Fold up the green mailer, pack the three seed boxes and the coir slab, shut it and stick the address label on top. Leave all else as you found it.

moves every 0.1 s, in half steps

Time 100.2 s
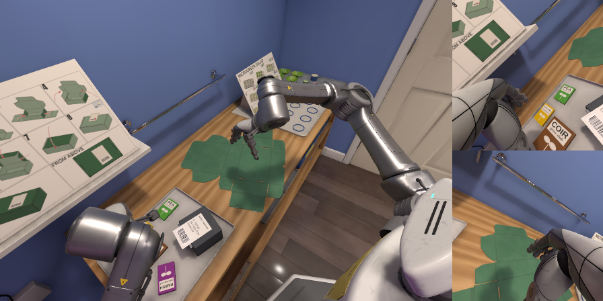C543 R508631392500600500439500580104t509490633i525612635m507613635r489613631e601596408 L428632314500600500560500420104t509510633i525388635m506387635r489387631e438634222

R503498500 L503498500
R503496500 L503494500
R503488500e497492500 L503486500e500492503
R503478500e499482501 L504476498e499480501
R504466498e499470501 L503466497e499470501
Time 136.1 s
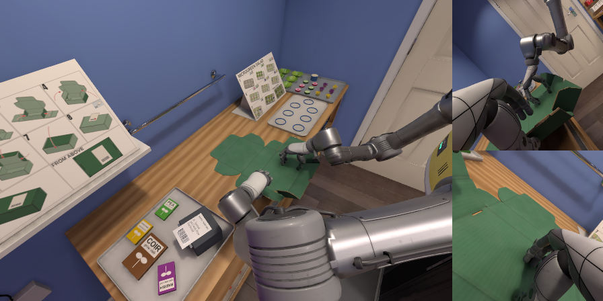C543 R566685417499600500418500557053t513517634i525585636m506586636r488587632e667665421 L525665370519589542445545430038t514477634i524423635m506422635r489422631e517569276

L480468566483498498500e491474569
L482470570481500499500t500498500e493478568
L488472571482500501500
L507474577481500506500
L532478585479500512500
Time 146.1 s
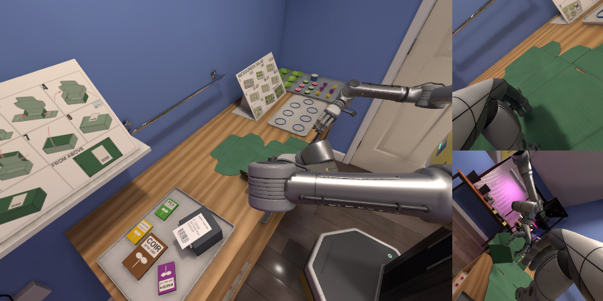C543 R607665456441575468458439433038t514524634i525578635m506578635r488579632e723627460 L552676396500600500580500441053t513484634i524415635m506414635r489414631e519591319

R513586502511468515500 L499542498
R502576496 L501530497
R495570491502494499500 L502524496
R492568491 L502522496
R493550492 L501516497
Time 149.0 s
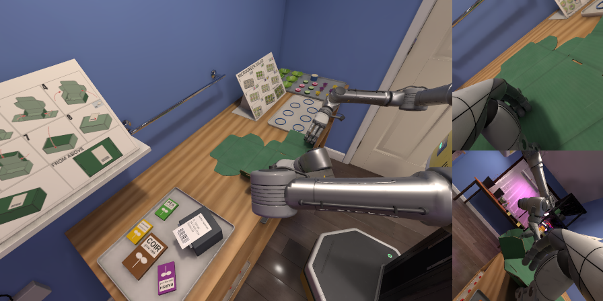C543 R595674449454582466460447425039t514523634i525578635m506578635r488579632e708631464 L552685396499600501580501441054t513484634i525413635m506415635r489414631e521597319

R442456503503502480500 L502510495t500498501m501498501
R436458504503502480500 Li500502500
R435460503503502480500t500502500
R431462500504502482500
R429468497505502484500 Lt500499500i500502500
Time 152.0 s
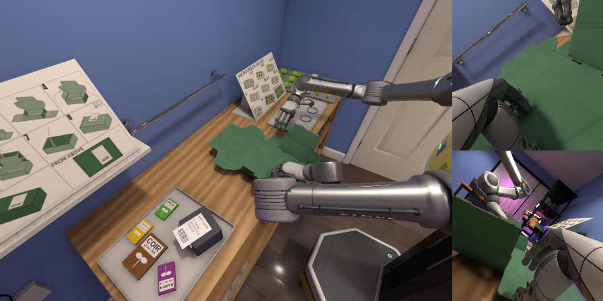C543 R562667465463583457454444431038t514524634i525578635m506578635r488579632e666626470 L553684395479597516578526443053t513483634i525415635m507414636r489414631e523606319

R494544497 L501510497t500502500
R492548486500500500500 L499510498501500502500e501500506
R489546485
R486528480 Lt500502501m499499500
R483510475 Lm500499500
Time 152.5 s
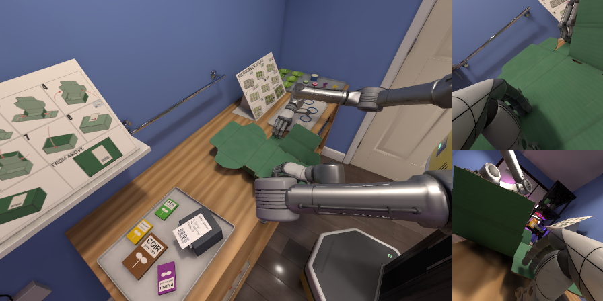C543 R560678463462581456455442432038t514524634i525578635m506578635r488579632e661631465 L553684395477596517577529443053t513484634i525415635m507414635r489414631e524606320

R481500471e486500496
R483500475 Lm500500501
R488498484 Lt500503500
hold
hold
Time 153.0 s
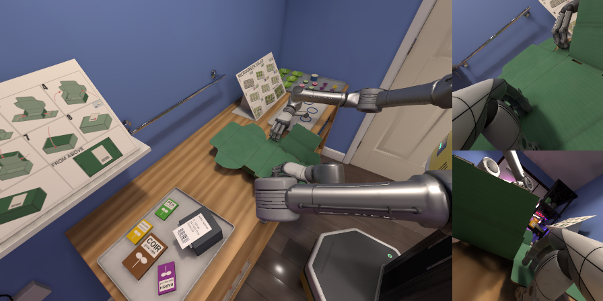C543 R556678458462581456454442432038t514524634i525578635m506578635r488579632e660631464 L553684395477596517577529443053t513483634i525415635m506414636r489414631e524606320

hold
R497472490504500491500
R492446482507500480500
R488434475509500472500 Lt500502501
R489444469510500469500
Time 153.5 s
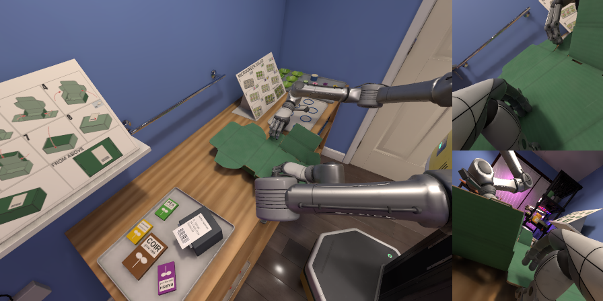C543 R555670455473587460448451430039t514523634i525578635m506578635r488579632e660626468 L553684396476596517577529443053t513484634i525415635m506414635r489414631e524606321

R484452463510498469500t500501500
R478462457510498469500
R472472451512498472500t500502500e448458506 Lm500499500
R472482454516496479500 Lt500503500
R478500478518496483500
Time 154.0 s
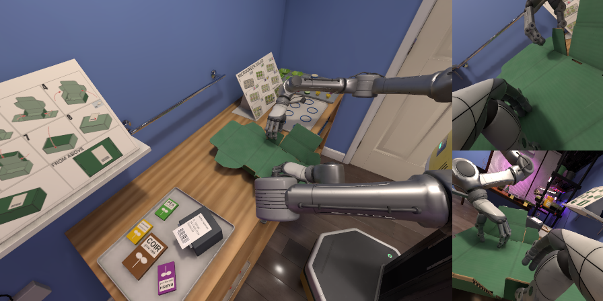C543 R551662445496595469440473425039t514523635i525578635m506578635r488579632e651615471 L553684396476596518577529443053t513484634i525415635m506414635r489414631e524606321

R487516501519496485500t501503499
R489524513522498485500
R490528515522498485500
R488526516522498485500 Lm500500501
R490524515520498486500
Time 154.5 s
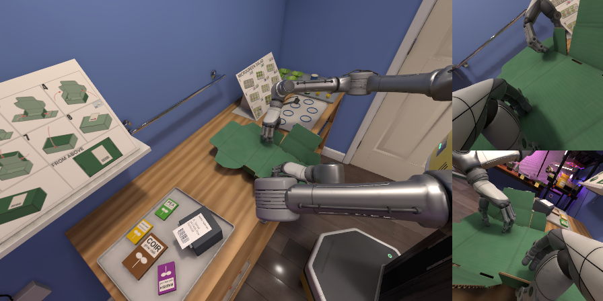C543 R548669448511599487439496421037t514525634i525578635m506578635r488579632e641611469 L553684396477596517577529443053t513484634i525414635m506414635r489414631e524606320

R495514507514498492500
R499504503
Rt500500501
Ri500499500m500498500r500498500
Rt500503500i500496500m500495500r500495500
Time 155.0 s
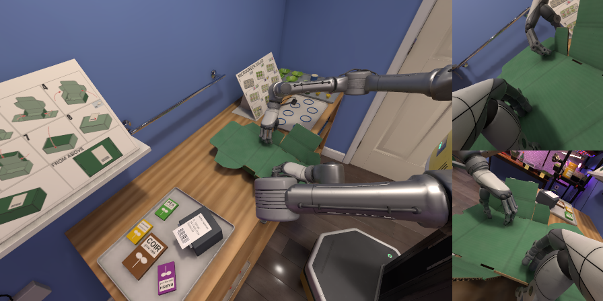C543 R547670450514599493440503420037t514525634i525578635m506577635r488578632e638610468 L553684396477596517577529443053t513484634i525415635m506414635r489414631e524606321

Rt500499500m500495500r500495500
Rt500499500i500496500m500495500r500495500
Ri500496500m500495500r500495500
Ri500496500m500495500r500495500
Ri500496500m500495500r500494500
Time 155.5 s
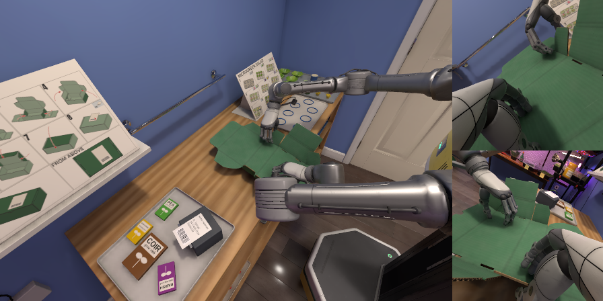C543 R547671450514599493440503420030t514524634i525571635m506569635r488570632e638610468 L553684396477596517577529443053t513484634i525415635m506414635r489414631e524606321

Ri500496500m500495500r500494500
Ri500496500m500495500r500494500 Lm501500500
Ri500496500m500495500r500494500
Ri500496500m500495500r500494500
Ri500495500m500495500r500494500
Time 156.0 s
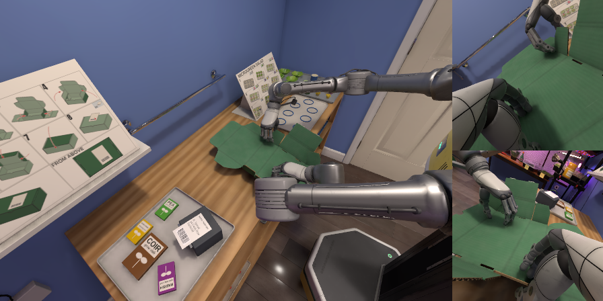C543 R547671450514599493440503420023t514524634i525565635m506561636r488560632e638610468 L553684396477596517577529443053t513484634i525415635m507414635r489414631e524606320

Ri500495500m500495500r500495500
Ri500495500m500495500 Lm499500500
Ri500495500
Ri500495500
Rt501509499i499498499m500499499r500497500
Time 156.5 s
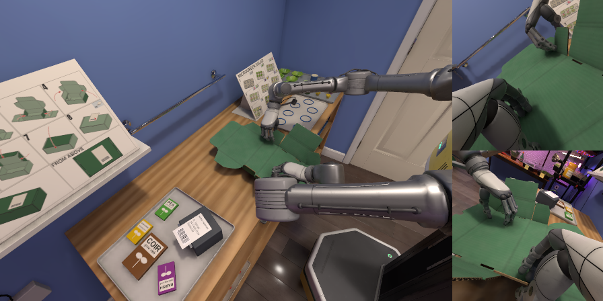C543 R547671450514599493440503420016t514524634i525557636m506555636r488555632e638610468 L553684396477596518577529443053t513484634i525415635m506414635r489414631e524606320

Rt502522495i498493496m500496497
Rt504535488i497487492m499492495
Rt504537483i497483490m499490494
Rt503530486i498486493m499488494r501492496 Lm500499501
Rt503530486i497484492m500486493r501491495 Lt499503500
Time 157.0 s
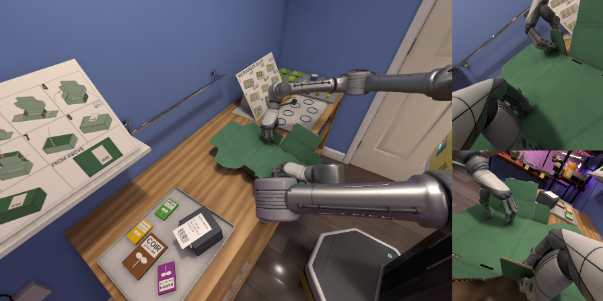C543 R547671450514599493440503420000t517539632i523552632m506554634r488553632e638610468 L553684396477596518577529443053t513484634i525415635m506414635r489414631e524606320

Rt503531486i497482492m499485493
Rt503533485i497481491m499484492r500495497
Rt503534484i496482491r500496498 Li499499501
Rt503534484r500497499 Li499500500
R501502502501500497500t503534483m499485491
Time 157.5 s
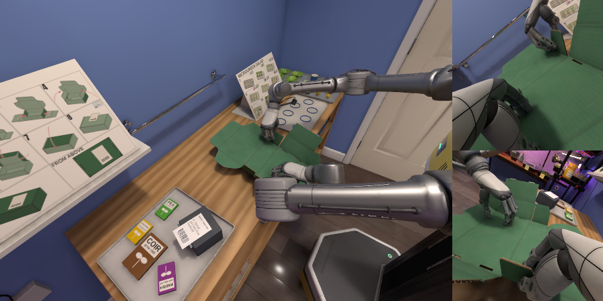C543 R547670449514599492440502420000t517538633i523550633m506552635r489550630e638610468 L553684395477596518577529443053t513484634i525415636m506414635r489414631e524606320

R497510502502502495500t503534483 L497510499493500492500
R492520502504502491500t503534483i496482490 L494510501489500485500i501500500m500499500
R490526503505502488500t503534484 L492510502486498480500
R492524502505502488500t503534483 L494510501486498480500
R493522499509502492500t503535483 L496510500487500485500m500499501
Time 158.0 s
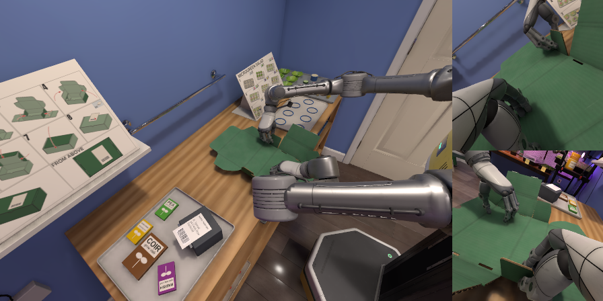C543 R546676450522597494440508421000t517537633i524550633m507552635r489550630e632610464 L552684396489599509580514441053t513484634i525415635m507415635r489414631e522602319

R496518498513502495500t503535483r500498499 L496512500488500486500i500499500e495482503
R498514497514500497500t502532485i496484491 L497512499489500485500e494480501
R498514497512500498500t501524491i497488494m498487493r500500501 L496504498490500487500i501498500
R497508499509500500500t501524491 L488468491492500491500m500498501
Rt501524491r500498499 L485426481499500498500t500499500i500501501m500501501r500502500e481440474
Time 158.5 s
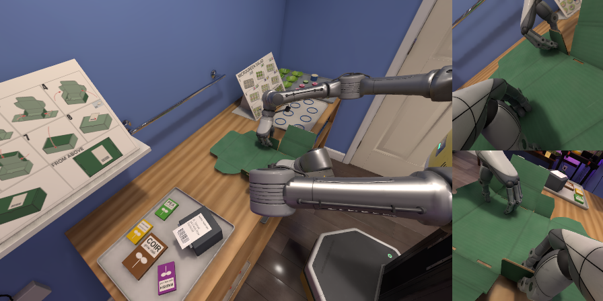C543 R545680450525597503439518422000t516536633i525549633m508551636r489549631e630611463 L551683396500600500580500441056t513486634i525414635m507414636r489414631e520595318

Rt501525490i497490495m498489493 L506408467513506515500t501494500i499506500m500506500r500505500e486458471
Rt501526490 L534418455525512532500t502490500i499510500m500509499r500508500e494494478
Rt502526490i496491496 L550428451532514540500t502489500i500506500m500506499r500505500e501522490
Rt502526490i495492496m500489493 L549434453531512538500t501496500i500505500m500506500r500505500e507532501
R502500499t502527490 L533460470521508525500t501497500i500503500r500504500e504522502
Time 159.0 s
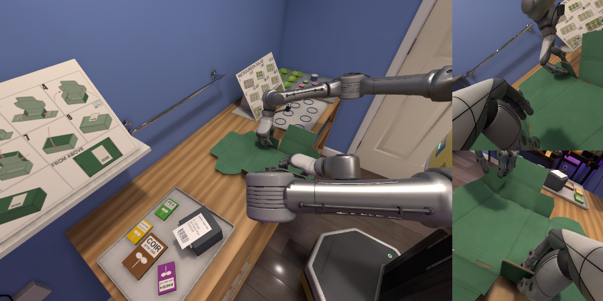C543 R545680450525597503440518422000t516536633i527548633m505551635r489547630e630611463 L557662386476595522571532437037t514476634i525423636m507422635r489421631e518593314

Rt502527489i495491495 L514486488t500494499i500505499m500502500
Rt502526490 Lt502478495i499513497m500505498
Rt502526490 Lt500499500i500499500m500501500
Rt503530487i494489494m498488493 Li500496501m500499500
Rt504534485i493487493m498487492r500499499 Lm500498501
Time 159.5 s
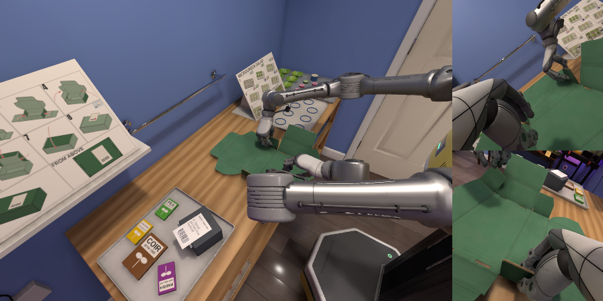C543 R544680450525597503439518423000t516536633i526549633m507551635r489547630e630611463 L558660385473593525569537438026t515469633i524427635m507426635r489425631e519594314

R503498498t502527489i495490494m498489493
R505498497t502525490r500501500
Rt502525490r500501501 Lt500501500
Rt502526490
R502498499t502526490
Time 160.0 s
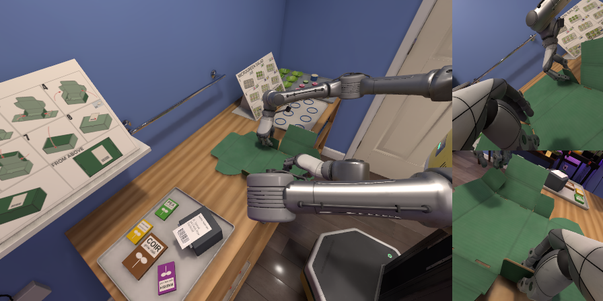C543 R545680450525597503440518422000t516536633i525549633m508551635r489548630e631611463 L558660385473593525569537438032t515473634i524426635m507425635r489425631e519594314

Rt502526490
Rt503526490 L518510495504498507500t500502500i500498500m500499500r499499500
R502498499t503526490 L547528489513494518500e533598525
Rt503526490 L569540488520492523500m500499500r500499500e564670498
Rt503526490 L574542488523492524500e594714442
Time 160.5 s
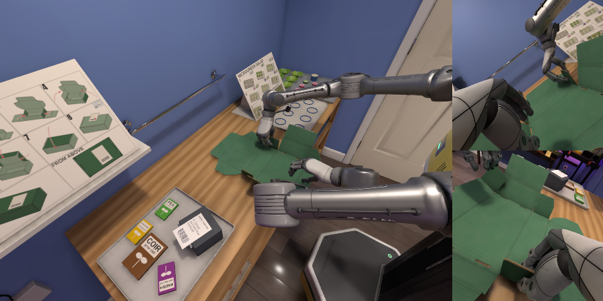C543 R545680450525597503440518422000t516536633i525549633m508551635r489548630e630611463 L566664384463588531566548443035t514475634i524424635m507424635r488424631e525613316

Rt503526490 L570542486521490525500e616706416
Rt503526490 L568544482522488527500e624670427
Rt503526490 L562544488521490525500e610620447
Rt503526490 L530540499e570568458
Rt503526490 L497534511e533530461
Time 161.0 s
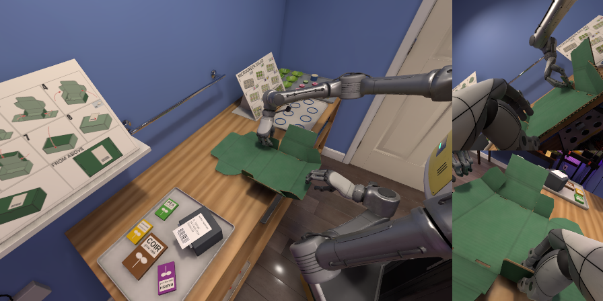C543 R545680450525597503440518422000t516536633i525549633m508551635r489548630e630611463 L580674382445573540559568457035t514475634i524424635m507424635r489424631e552651301

Rt503526490 L478532515501500502500e516516463
Rt504526490 L477530516e513512467
Rt504526490 L477528516e514512469
Rt504526490 L480524514e514510472
Rt504526490 L488514507
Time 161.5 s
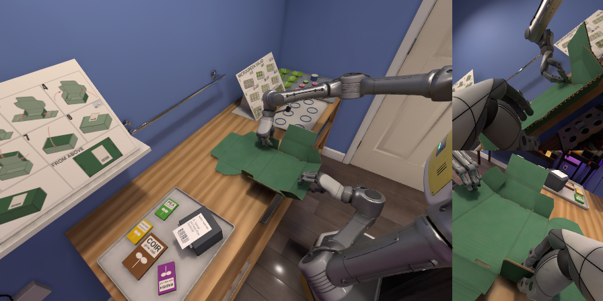C543 R545680450525597503440518422000t516536633i525549633m508551635r489548630e630611463 L574681386444573539559568457035t514475634i524424635m507424635r489424631e557655293

hold
hold
Lt500498500i500502500m500503500r500502500
Lt501495500i500505500m500505500r500505500
Lm500505500
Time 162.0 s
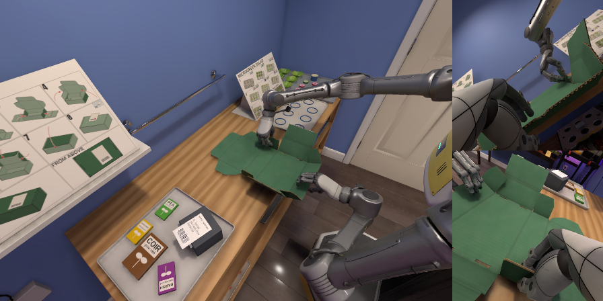C543 R545680450525597503440518422000t516536633i525549633m508551635r489548630e630611463 L573683386444573540559569457029t515472634i524427635m507428636r489427631e557655292

Lt501496500i500505500m500505500r500505500
Ri496489494m497488492 Lt500497500i500505500m500505500r500505500
Lt500497500i500505500m500506500r500505500
Lt500497500i500505500m500506500r500505500
Rt505529488m497487492 Lt501497500i500505500m500506500r500505500
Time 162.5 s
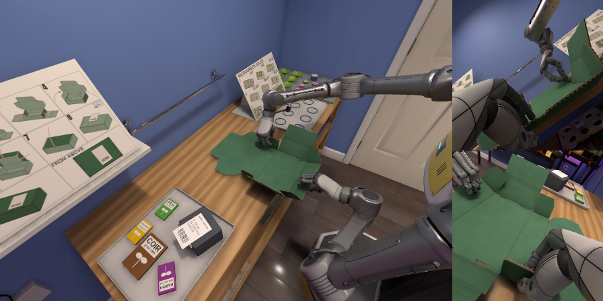C543 R545680450525597503440518422000t516536633i521549633m508551635r489548630e630611463 L573683386444573540559569457016t516467634i525434636m507436636r489434631e557655292

Rt506532485i500487493m497486491r500499499 Lt501496501i500505500m500506500r500505500
Rt506536482i499484492m497484490r500498499 Li500505500m500506500r500505500
Rt506536482 Lt501496500i500505500m500506500r500505500
Rt506535483i497483491m498484489 Lt501494500i500506500r500505500
Rt505531486i497485492m498485490 Lt501494500i500506500m500501500r500505500
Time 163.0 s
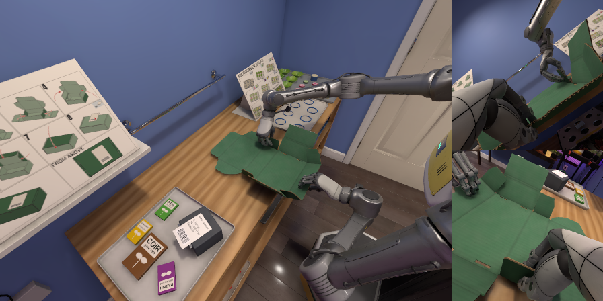C543 R545680450525597503440518422000t516537633i524549633m506551635r489546629e630611463 L573683386444573540559569457004t516462635i525442636m507443636r489442631e557655292

Rt504524490i497489494m498487491r500502501 Lt501489497i499505498m499505498r500506500
Rt504525490 Lt503475489i497513493m499510494r500505500
Rt504525490 Lt505463480i496520488m499515492r500506497
Rt504527489 Lt504463479i496521488m499515491r500508496
Rt505531486i494488493m498487491r500499500 Lt504463480i497521490m498515492
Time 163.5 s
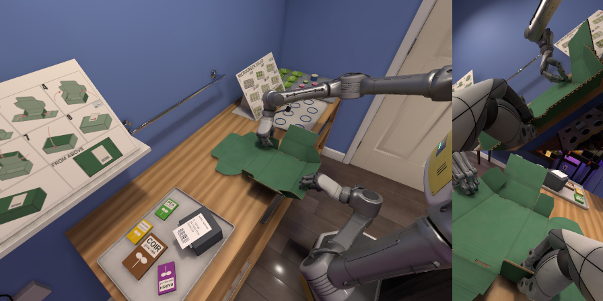C543 R545680450525597503439518423000t516536633i526548633m507550634r489548630e630611463 L573682386444572540558569457000t517458633i524445634m508444635r489446631e557655292

Rt506535484i493486492m497485491r500499499 Lt504463480i497520490r500506497
Rt505531487i495487493m498486491 Lt504463481
Rt505526490i497489495m498487492 Lt504463480r500507497
R503496498505502504500t505532485i497486492m498485490 L501500497498500497500t504463480
R508494493517502513500t506536482i497484490m498484489e532496523 L500496500493500488500t504464481e509508483
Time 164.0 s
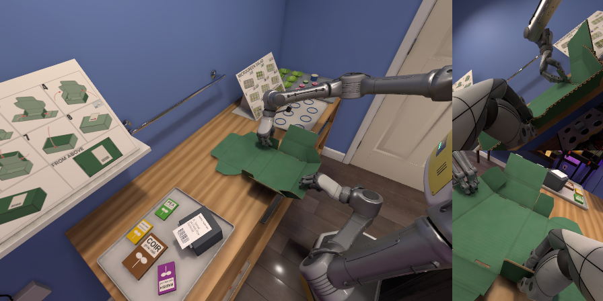C543 R545680450523597505439519423000t516536633i523549633m507551635r489547629e631611463 L573682387445573540559568456000t517458633i523445635m506444635r488446631e557655292

R515490489529502523500t506536483i497484491e554498534 L497492502489498481500t504464481e515510478
R519488485535502529500t506534484i497485492 L495490503486498480500t503463481e510506485
R520488482535502529500t506536483i497484491m498483489 L493490504486500480500t503463481e498498497
R518492483535502529500t506536483 L493490504486500480500t503463480i498519490e492496502
R518492483535502529500t506536483 L491490505486498480500t503463480e492494507
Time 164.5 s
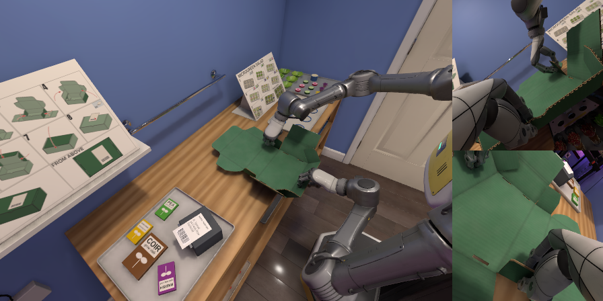C543 R548677448500594534432525431000t516536633i523549633m507551635r489547629e645612471 L572680387458586530569551449000t517459634i523445634m506445635r488446631e558656289

R517492481533500530500t506536482 L491488505486498480500t503463480e493494508
R519492480533502530500t506536482 L491488505486498480500t503463481e493494511
R518496478532506528500t506536482 L491488508487498482500t502463480i498518491r501507496e489494513
R516498479531508526500t506536483 L489488509487498482500t502463480i498517491
R515500478528508525500t506536483 L487488510487498482500t502462480
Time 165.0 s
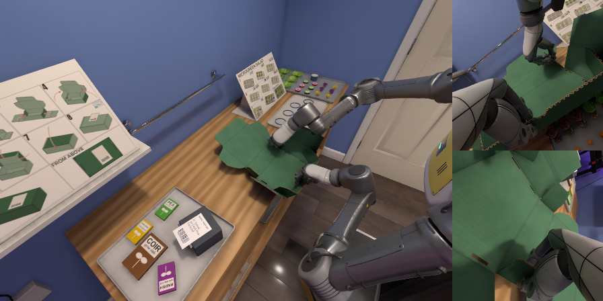C543 R551675446482579559423526442000t516536633i523548633m507551635r489547629e655622470 L570679388474595519576532444000t517460634i523446634m506445635r489446631e556654292

R517502477528510525500t506536482 L487488510487498482500t502462480i498516492
R516502475528510525500t506536482m498483488 L487486510487498482500t502462480r500506497
R518502476529510527500t506536482 L485486513486498480500t502462480
R524504473527508535500t505536482 L475486521483498475500t502462480i497514493e478482533
R532506471524504542500t505536483i497485492 L468488525478498469500t502462480e462468542
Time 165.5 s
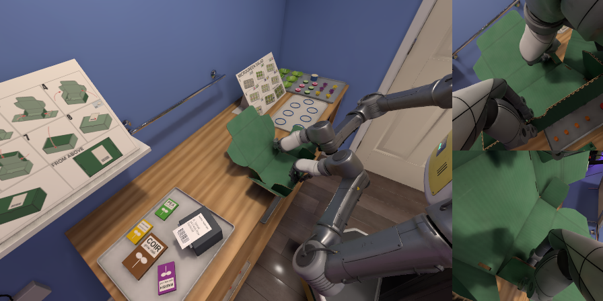C543 R554674443472559576413519454000t516536633i523549633m506550634r489547629e663636462 L567677390491599507580511441000t517460634i524447634m506445635r489445631e553652296

R533510470519502542500t505536482 L468490525475498464500t502462480e463466544
R526510474514502536500t505536482i497484491 L473490522477498467500t502462480i498515493r500507496
R506506487507500521500t505536482m498484490 L475492521486500480500t501462480
R487502501t505536482 L473494522t501462480
R475500509t505536482m498485490 L472496523t501462480i499515492
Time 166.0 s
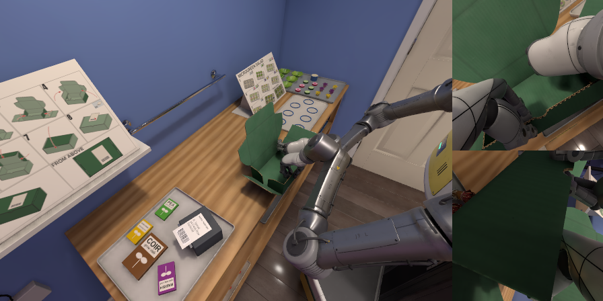C543 R556676441460542582410502455000t516536633i523549633m507550634r489547629e672645455 L560676395513599490579484441000t517460634i521447634m506446635r489445631e547646303

R474500510500502500500t505536482 L472496523t501461480
R475498509t505536482 L472496523t501461480i498514493
R476498511t505536482 L472498523t501461480i495509495r500506497
R476498511t505536482 L474498524501500502500t501461479i495508496
R479498507t505536483 L477496520t501461479i495509495
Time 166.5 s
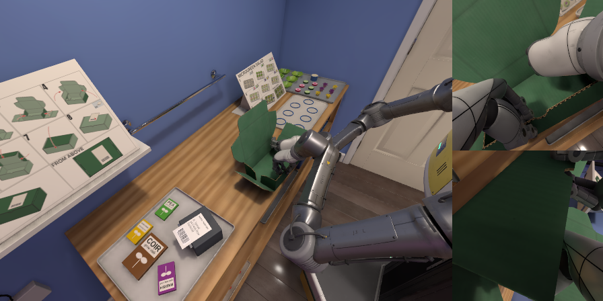C543 R550676446461542582410502456000t516536633i523549633m507550634r489547629e668644456 L553676400513599490579484441000t517460634i525447634m506446635r489445631e545644306

R488498500t505536483 L485496513t501461479i497512494
R497498495t505536483 Lt501461480
Rt505536483m498485491 Lt501461480
Rt505536483 Lt501461480
R503498489t505536483 Lt500461480i499513494
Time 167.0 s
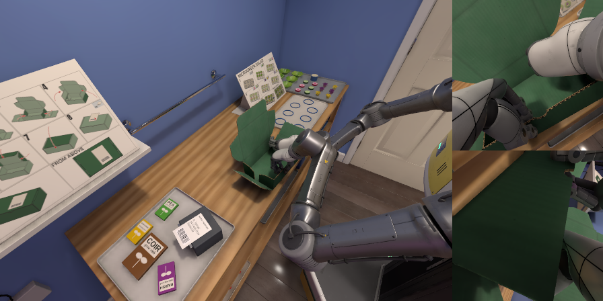C543 R549676447461542582410502456000t516536633i523549633m506549634r489547629e667644456 L552676401513599490579484441000t517460634i523447634m506446635r489445631e544643307

R508500486t505536482 Lt500461480
R511500482t505536482 Lt500461479i497511495
Rt504537482 L501496502t500461479i494506497
Rt504537482 Lt500460479i495507496
Rt504536482 Lt500461479i497510495
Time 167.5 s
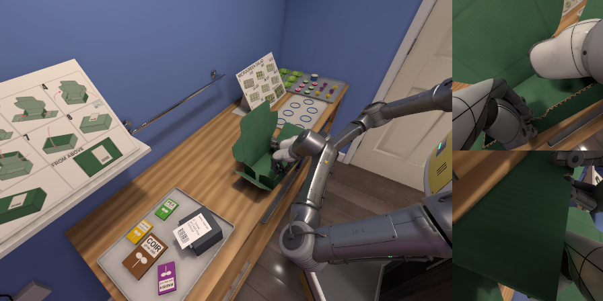C543 R550676446461542582410502456000t516536633i523549633m506549634r489547629e668644455 L552676401513599490579484441000t517460634i525447634m506446635r489445631e544643306

Rt504536482 Lt500461480i497511495r500507496
R503498489t504536482 Lt500461479
R506498487t504536482e496500500 Lt500461479
R507500484501500502500t504536482e496502498 L501496502t500461479
R505502485507500505500t504536482m498486491 Lt500461479
R504504486513500506500t504536482 Lt500460479r500506497
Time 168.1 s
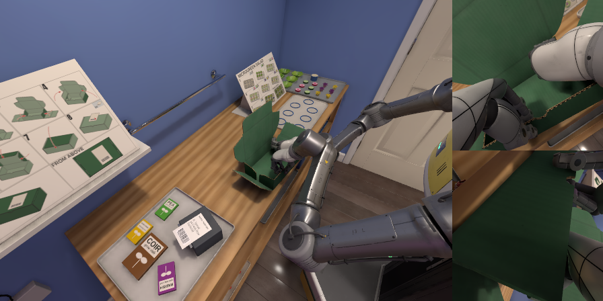C543 R551676445460539583410502456000t516536633i523549633m506549634r489547629e668645455 L552676401513599490579484441000t517460634i523448634m506446635r489445630e544643306

R502506487516500507500t504536482 Lt500461479
R500506488518500508500t504536482 L500498504t499461479
R501508490518500508500t504536482m498487491 Lt499461479
R503508489516500507500t504536482i497483490 Lt498473488i499507496m500508495r500504498
R504508491t504536482 Lt499493498i500502499m500502499r500501500
